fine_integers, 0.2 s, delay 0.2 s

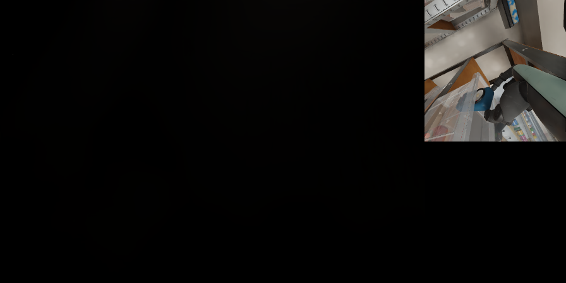R 766 183 1577, 58 -18 -79, 73 55 40, 30, tips 15 15 124, 23 74 125, 5 45 63, -12 43 56, -28 40 51. Base. Camera -349 -209 2341, 41 41 -81, 74 -68 3
76646,18262,157660,12365,21702,1763,2963,1466,1474,12411,2292,7408,12550,500,4466,6272,-1177,4278,5557,-2766,3977,5102,0,0,0

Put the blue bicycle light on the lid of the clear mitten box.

75152,18185,160441,10142,19978,2356,1431,1677,2803,12223,2196,6159,12277,500,4467,6263,-1166,4282,5550,-2743,3984,5095,3,-4,-1
